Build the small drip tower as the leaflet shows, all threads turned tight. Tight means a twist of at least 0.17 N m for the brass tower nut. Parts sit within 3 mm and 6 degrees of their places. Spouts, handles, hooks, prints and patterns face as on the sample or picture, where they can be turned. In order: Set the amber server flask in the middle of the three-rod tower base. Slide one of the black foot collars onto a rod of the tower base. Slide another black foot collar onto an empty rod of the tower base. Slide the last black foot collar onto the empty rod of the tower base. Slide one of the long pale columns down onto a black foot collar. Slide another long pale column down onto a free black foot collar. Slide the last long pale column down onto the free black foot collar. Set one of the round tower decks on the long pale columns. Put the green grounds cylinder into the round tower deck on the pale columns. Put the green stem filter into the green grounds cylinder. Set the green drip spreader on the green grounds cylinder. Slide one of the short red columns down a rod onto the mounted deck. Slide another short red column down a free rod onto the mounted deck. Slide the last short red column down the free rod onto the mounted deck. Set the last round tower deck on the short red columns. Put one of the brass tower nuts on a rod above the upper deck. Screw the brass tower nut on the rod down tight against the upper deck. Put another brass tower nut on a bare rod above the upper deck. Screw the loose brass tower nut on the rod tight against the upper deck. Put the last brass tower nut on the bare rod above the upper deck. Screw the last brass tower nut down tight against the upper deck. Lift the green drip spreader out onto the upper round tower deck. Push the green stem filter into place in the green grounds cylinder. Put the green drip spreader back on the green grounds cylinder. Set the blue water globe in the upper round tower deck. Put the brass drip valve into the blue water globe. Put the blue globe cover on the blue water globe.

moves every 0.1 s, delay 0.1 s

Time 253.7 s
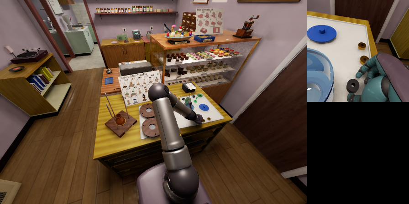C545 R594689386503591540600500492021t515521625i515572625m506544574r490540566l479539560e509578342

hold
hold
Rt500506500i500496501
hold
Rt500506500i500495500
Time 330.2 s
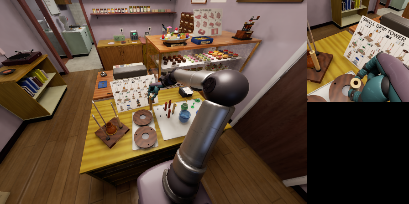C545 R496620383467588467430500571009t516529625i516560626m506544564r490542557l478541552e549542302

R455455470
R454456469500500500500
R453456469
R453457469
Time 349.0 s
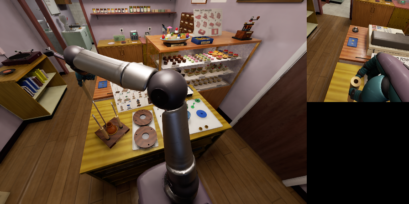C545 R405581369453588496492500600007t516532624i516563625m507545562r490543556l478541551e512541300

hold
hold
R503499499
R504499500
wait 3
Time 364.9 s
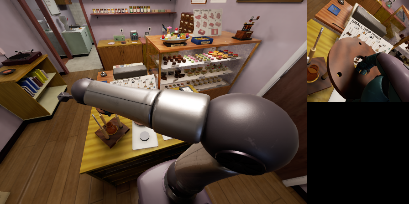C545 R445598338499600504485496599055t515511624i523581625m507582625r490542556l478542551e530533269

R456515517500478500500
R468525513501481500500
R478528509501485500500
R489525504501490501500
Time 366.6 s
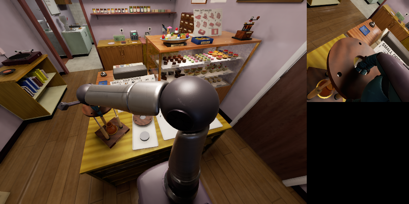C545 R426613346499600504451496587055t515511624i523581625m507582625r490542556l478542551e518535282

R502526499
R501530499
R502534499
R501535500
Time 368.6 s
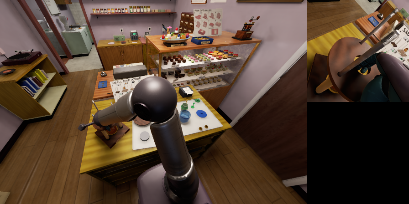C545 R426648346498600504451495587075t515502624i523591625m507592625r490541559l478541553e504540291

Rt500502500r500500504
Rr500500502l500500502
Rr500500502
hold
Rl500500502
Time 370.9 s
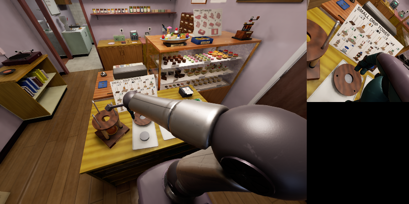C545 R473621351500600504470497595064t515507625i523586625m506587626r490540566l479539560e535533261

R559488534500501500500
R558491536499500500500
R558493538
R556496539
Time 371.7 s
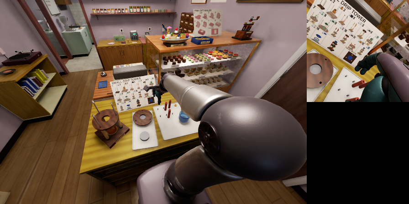C545 R514616377499600502471498596064t515507625i523586625m506587626r490540566l479539560e529533271

R554511541500498501500
R554515540500497500500
R553518538500497500500
R552522537500497500500
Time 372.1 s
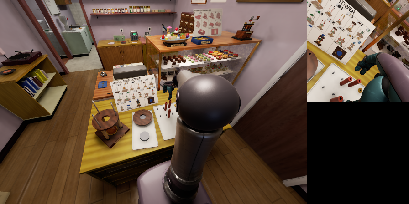C545 R529619390498600501469499595064t515507625i523586625m506587626r490540566l479539560e525534284

R552526535500497500500
R551530533500497500500
R551533530
R549537527500498500500
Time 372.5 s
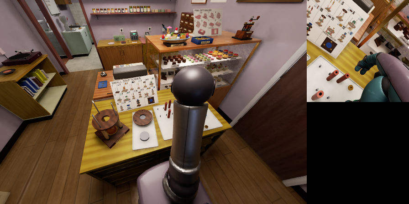C545 R547628402498600500465499594064t515507625i523586625m506587626r490540566l479539560e528541304

R548540525500498500500
R545544522
R543547519500499499500e527533540
R538549515501499499500e525533535
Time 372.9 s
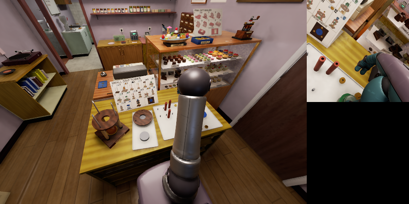C545 R565643412498600499463500593064t515507625i523586625m506587626r490540566l479539560e539553323

R533549511
R525544508501500499500
R518535505
R510524502
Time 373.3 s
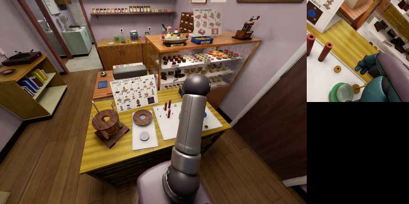C545 R576660416499600500462500593064t515507625i523586625m506587626r490540566l479539560e546563332

R505512500
hold
hold
R499499499
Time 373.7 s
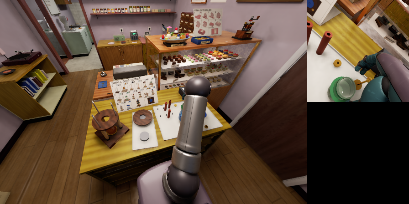C545 R578664417499600500462500593064t515507625i523586625m506587626r490540566l479539560e548565333

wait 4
R499499498
hold
hold
R499499499
hold
hold
R500504499
R500509499
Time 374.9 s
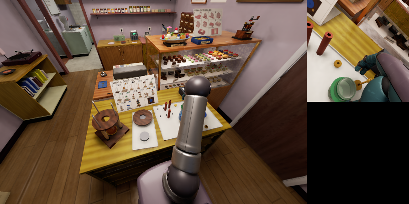C545 R577664417500600500462500593064t515507625i523586625m506587626r490540566l479539560e547565333

R500517499
R500521499
R500523498
R500521499
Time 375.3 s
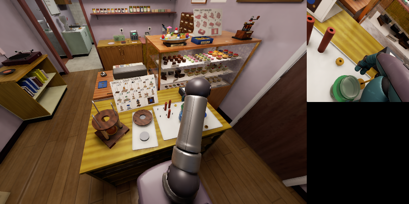C545 R577670417500600500462500593064t515507625i523586625m506587626r490540566l479539560e549567334

R500516499500500499500
R500511499
R499505499
hold
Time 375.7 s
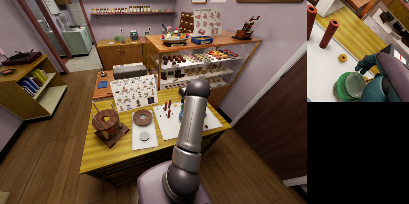C545 R577676417500600500462500593064t515507625i523586625m506587626r490540566l479539560e550570336

hold
Rt500504500i500495500m500495500
hold
Rt500504500i500495500m500495500
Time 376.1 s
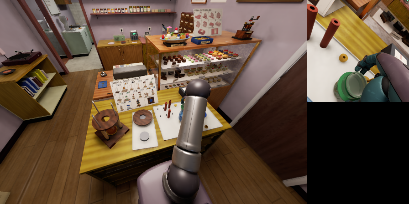C545 R577676417500600500462500593060t515509625i523584625m506585626r490540566l479539560e550570336

Rt500504500i500495500m500495500
Rt500504500i500495500m500495500
Ri500495500m500495500
Rt500504500i500495500m500494500
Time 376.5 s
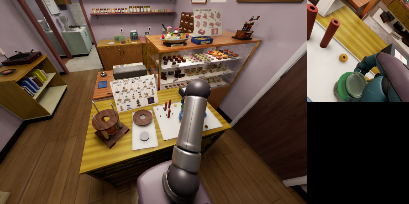C545 R577676417500600500462500593049t515514625i523578625m506578626r490540566l479539560e550570336

Rt500504500i500495500m500494500
Rt499500500i500499500m500499500
Rt500507499i500497499m500498499r500500499l500500499
Rt501515498i500495499m500495498r500500497l500500497
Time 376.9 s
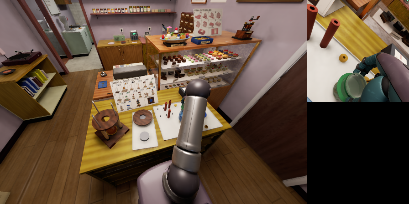C545 R577676417500600500462500593047t515513625i524575626m506575626r490540566l479539560e550570336

Rt501519497i499492499m500492498l501500497
R500498499m500492497r500500497
R499493499t501518497i499489498m500490497r500500497l501501498
R498485498500500501500l500500498
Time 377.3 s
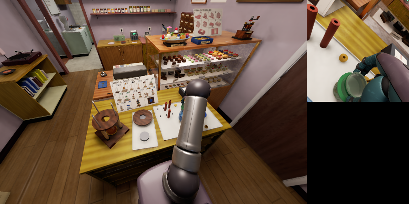C545 R577676417500600500462500593044t515516624i524575626m506575625r490540562l479539557e550570336

R494473498t502518497i499490498r500500497l500500498e490488493
R489463496499499502500r500500497l500500498e485482490
R480454494499499502500e480476485
R471451491499499503500r500501497l500501498e477472480
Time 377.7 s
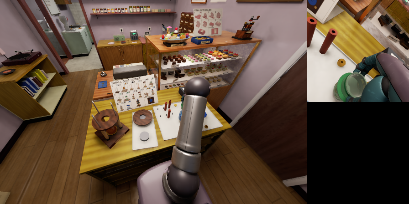C545 R575667416499600499462500592044t515515624i524575625m507575625r490540559l479540554e548566334

R461453486499499503500
R453457482499499504500
R448462478498499503500m499491498r499501499l500501498
R446466475498499503500
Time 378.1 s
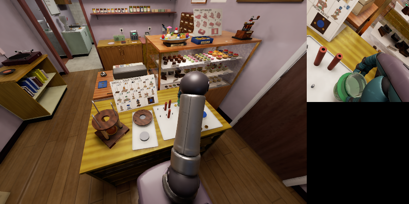C545 R562652412495600498461500592044t515515624i524575625m507575625r490541557l479541552e540556326

R445469473
R445471471499500502500r500502499
R445472469499500502500
R445473468
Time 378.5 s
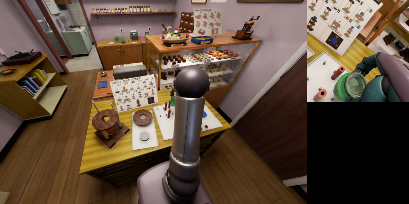C545 R543642403493600497461500592044t515515624i524575625m506574625r490542556l478542551e531546314

R446473467499500502500
R446473467
R447472466
R447472466
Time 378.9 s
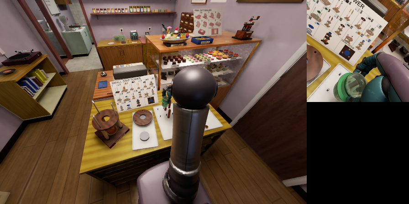C545 R525633392491600496461500592044t515515624i524575625m506574625r490543556l478542551e526538298

R448472465500500501500
R448471465
R449471465
R448470466
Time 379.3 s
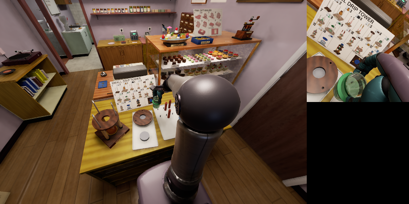C545 R507623381491599496461500592044t515515624i524575625m506574625r490543556l478542551e525534281

R449470466500501500500
R448469467
R448469467
R448469469500501499500
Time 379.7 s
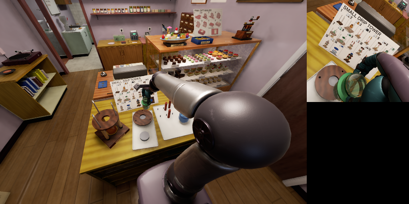C545 R489613370491600496461500592044t515515624i524575625m506574625r490543556l478542551e530533268

R447469470
R446470471
R445470473500501499500
R444471475
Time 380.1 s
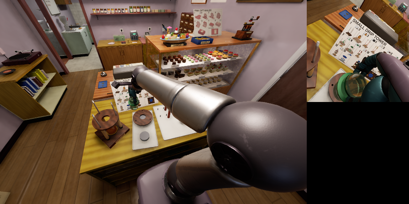C545 R471603360492600497462500593044t515515624i524575625m506574625r490543556l478542551e534533264

R441474479500501499500
R439477482500500499500
R438484487501500498500
R438491492
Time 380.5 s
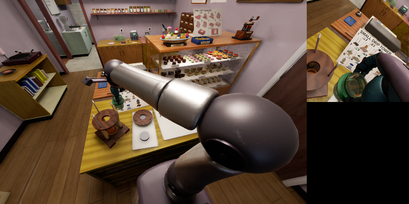C545 R448594353494600497463500593044t516515624i524575625m506574625r490543556l478542551e529533270

R441502499501500498500
R445513504e459506528
R453528508501500498500
R461539510
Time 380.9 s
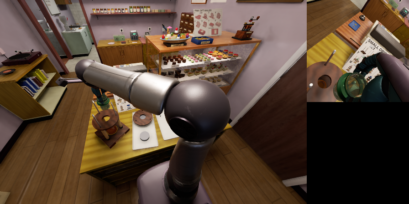C545 R429597353497600498463501593044t516515624i524575625m506574625r490543556l478542551e516535280

R471550511501500498500
R480555510
R488555507501499499500
R493549504501499499500
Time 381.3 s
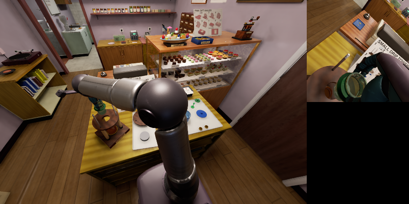C545 R420613357499600499463501593044t516515624i524575625m506574625r490543556l478542551e507538285

R497537502
R500526500
hold
R502505499
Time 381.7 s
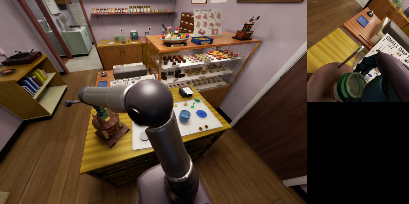C545 R419626357500600499462501592044t516515624i524575625m506574625r490543556l478542551e501540288

hold
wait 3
R503499500
hold
hold
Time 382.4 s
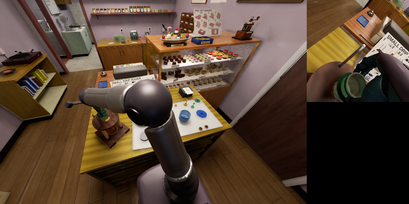C545 R419627357500600500462500592044t516515624i524575625m506574625r490543556l478542551e501540288

R502498500
hold
Rt500519497m501492498
hold
R501500499
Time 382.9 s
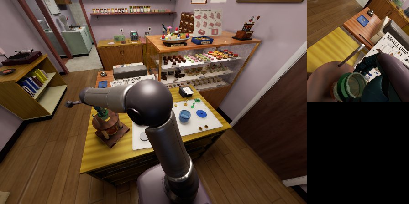C545 R419627358500600500462500592044t515515624i524575625m506575625r490543556l478542551e501540288

R501502500
R501506500
R501510500
R501515500
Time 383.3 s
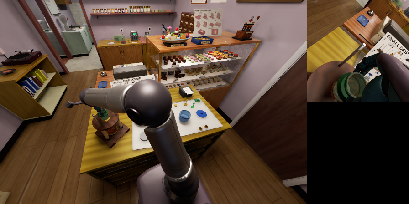C545 R419628358500600500462500593044t514515624i524575625m507575625r490543556l478542551e501540288

R501521500
R501525500t502519497
R501527499
R501523499
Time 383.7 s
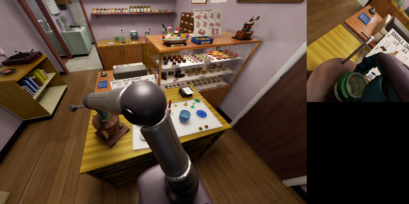C545 R419636358500600499462500592044t515515624i524575625m507575625r490543556l478542551e497542290

R501517499
R502510500t501510499i499495499m500495499
Rt499500500i500499500m500499500
Rt500498500i500502500m500502500
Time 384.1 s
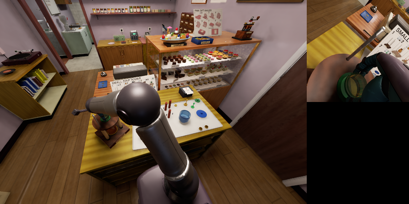C545 R419641358500600499462500593045t515515625i524575625m507575626r490543556l478542551e495543290

R501499499t500496500i500504500m500504500
Rt500492500i500511500m500511500r500499502l500499501
Ri500509500r500496503l501498505
Rt500497500i500506500m499506500r500499505l500499504
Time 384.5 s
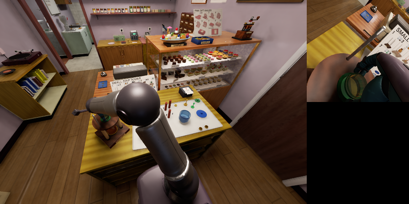C545 R419641358500600500462500592062t514507625i524584625m507584626r490542557l478540552e495544290

Rr500499504l501498504
Rt501502500r500501505l500499504
Rr500499505l501499504
Rr500499504l500501503
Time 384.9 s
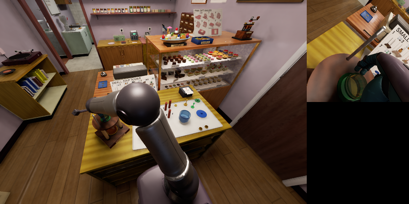C545 R419641358500600500462500592063t515508625i524585625m506586626r490541562l478539557e495544290

Rr500500502l501500502
Rr500500501l500500501
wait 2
R502494499
R502488499
R502480500
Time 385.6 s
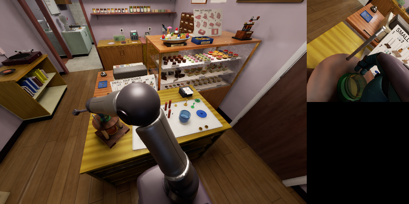C545 R419641358500600500462500592062t515508625i524585625m506586626r490540566l478539560e495543290

R502476500
R502475500
R502478500500500499500
R501485500
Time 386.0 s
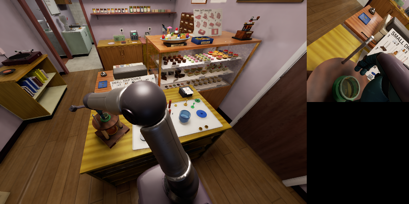C545 R419633358500600500462500593062t515508625i524585625m506586626r490540566l478539560e498542289

R501492499
hold
hold
hold
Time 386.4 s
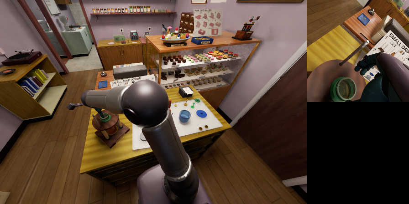C545 R419631358501600500462501592062t515508625i524585625m506586626r490540566l478539560e499541289

hold
Rt500498500i499503500m500495498
Rt500492501i497510501m499481489
Rt500485500i494516500m499462470
Rt500483498i494516498m500465455
Rt500487497i494510497m501479461
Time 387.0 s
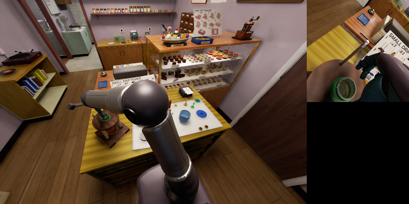C545 R419631358501600500462501592065t515497625i520599626m505556606r490540566l478539560e499541289

Rt500493498
hold
Rm500500498
hold
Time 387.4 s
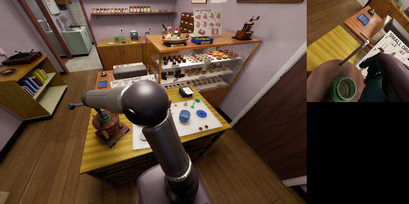C545 R419631358501600500462501592070t515487623i515602625m506544574r490540566l478539560e499541289

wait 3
R503490500t500512502i500493501
R506479502t500517502i500489501
R512464505501500499500
R519455508501500498500t500511500
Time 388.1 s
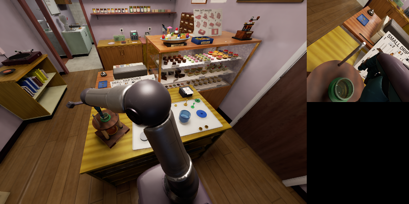C545 R420627359501600500462501592053t515500625i515592627m506544574r490540566l478539560e500541289

R529452511501499497500t500510500i500495499
R537453514t500511499i500492499
R547460518501499498500t500510499i500491499
R554469521501499498500t500510500i500490500
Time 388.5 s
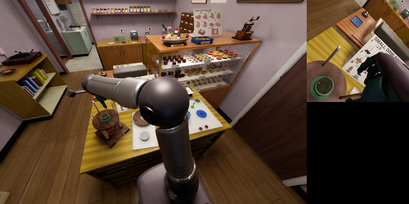C545 R430611363504600501461501592036t515513624i515584626m506544574r490540566l478539560e508538286

R560480523501499498500t500509500i500488500
R563488523501499498500t500509500i500488500
R565495523t500499500i500498500
R565500523501499499500t500506499i500493499m500500498r500500499l500500499
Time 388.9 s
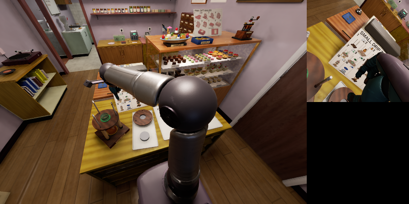C545 R449605371506600502460500592019t515523624i515571625m506544574r490540566l478539560e518535282

R566505522t500502500i500496500m501500500r500500501l501500500
R566509522501499499500m500500501
R566511522t500501500i500498500m500500501r500500501
R565513522t501509498i501491498m500500498r500500498l500501498
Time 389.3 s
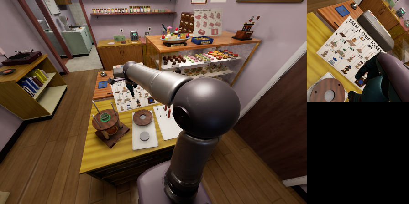C545 R471607379507600503459500591015t515525624i515568625m506544574r490540566l479539559e524534279

R565514522500500499500t500503499i500496499m500500499r500500499l499500500
R564516521t501508498i501492498m500500498r500500498l500500498
R564517521501499499500t499496501i499505501m500500502r500500501l500500501
R564518520
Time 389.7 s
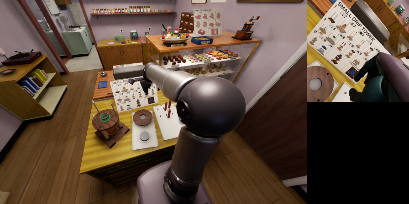C545 R492612386507600503459501591005t516532623i516561624m506544572r490540565l479539558e526534279

R564519520
R564520521
R564520521500500500500
R563521521500501500500
